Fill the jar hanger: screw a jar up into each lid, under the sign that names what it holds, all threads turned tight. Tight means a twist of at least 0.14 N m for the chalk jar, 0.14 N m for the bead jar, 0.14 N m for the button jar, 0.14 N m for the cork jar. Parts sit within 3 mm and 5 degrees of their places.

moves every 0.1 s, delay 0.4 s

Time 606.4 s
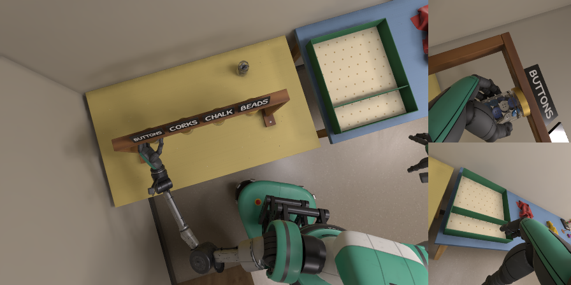C586 R672724256500600500514500599096t515488623i521606624m504606625r487607622l472604602e727721189 L440741273536458583592501461048t515484624i521420625m504421625r487423622l472422609e489752155

L504503498500472499500t500492499m500502499
L504503499500472499500i500504499m500501499
L504503500500472499500t499493499
L504503501500472499500t498492499m500502500
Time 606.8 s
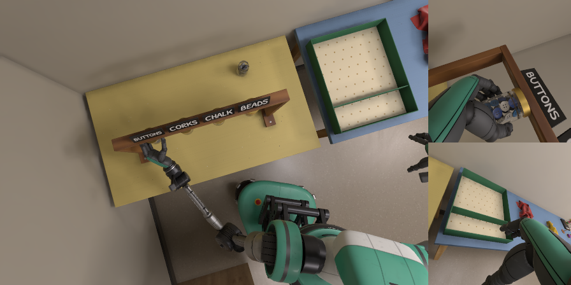C586 R672724257500600500514500599096t515488623i521606624m504606625r487607622l472604602e727721189 L440740273501458591600501499049t515485625i521420626m504421625r487423622l472423609e514781166

L504503502500473499500t498490499
L503503502500477499500t498489499i499505500m500503500
L503503502500483499500t498491499i499504500m500502500
L502503501500489499500t499497500i500502500m500501500r500501500e509484517
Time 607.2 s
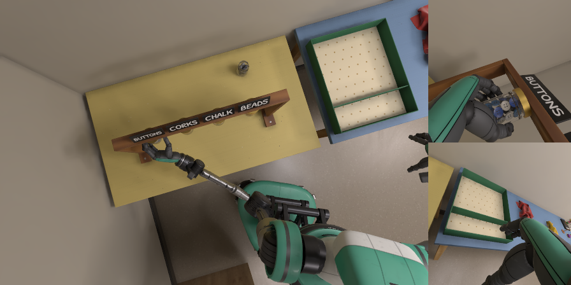C586 R672724257500600500514500599096t515488623i521606624m504606625r487607622l472604602e727721189 L440740273465457583592501539050t517485625i521420625m504420625r487423622l472424609e546787200

L501503501500494499500t500501500i501500500m500500499r500500499
L500503500500497500500t500502500i500499500m500499500r500499500l500498500
Lt500502500i500498500m500498500r500498500l500497500
L499500499500506500500t500503500i500498500m500498500r500498500l500497500e494512488
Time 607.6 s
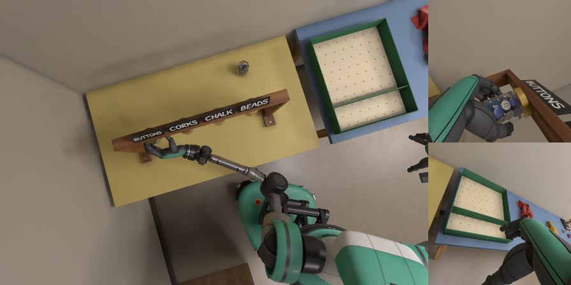C586 R672724256500600500514500599096t515488623i521606624m504606625r487607622l472604602e727721189 L440740273442457570577500564050t517485625i521419626m504420626r487422622l472424609e561773223

L498499498500515500500t500506500i500495500m500495500r500494500l500494500
L496498496501524501500t499507500i500494500m500494500r500492500l501491500
L494498496501531500500i499496500
L494498497500533500500t499503500l501497500
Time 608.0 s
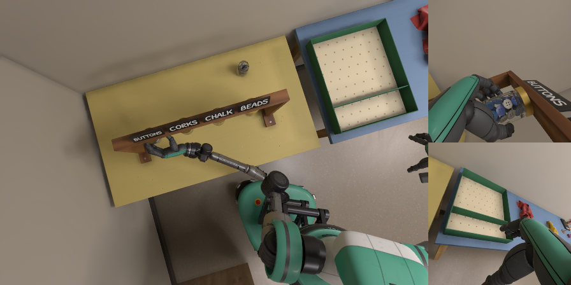C586 R672724256500600500514500599096t515488623i521606624m504606625r487607622l472604602e727721189 L440741273440458568575500566054t517487625i522418626m504418626r487420622l472421609e562771224

L496498498500532501500
L497498499500530501500l500499500
L496498499499528501500t499500500l500499500
L496498500499528500500l500499500
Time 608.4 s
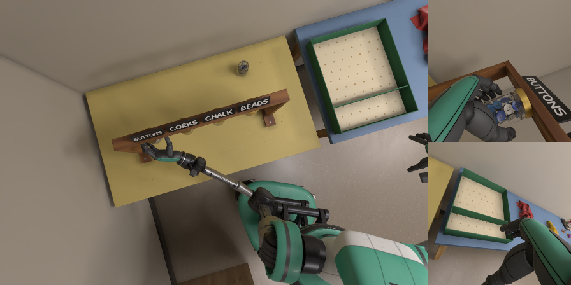C586 R672724256500600500514500599096t515488623i521606624m504606625r487607622l472604602e727721189 L440741272469457585594500534066t516494625i521412626m504412626r487412622l473412609e550785205

L496498501500529500500l500498500e421423448
L497498503500530501500e437421477
L498499504500530501500
L498499504500529500500t500501500m500501500l499500500
